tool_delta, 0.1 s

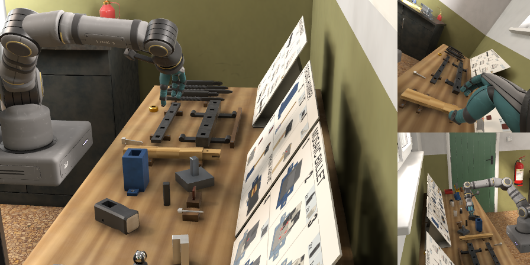R -78 418 1307, -16 97 16, 44 -8 90, 46, tips 13 10 105, 18 68 106, 3 68 105. Camera 1396, -1 36 93, 100 2 0

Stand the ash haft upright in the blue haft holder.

R491529560511512481501t499499500i500499500m500500500
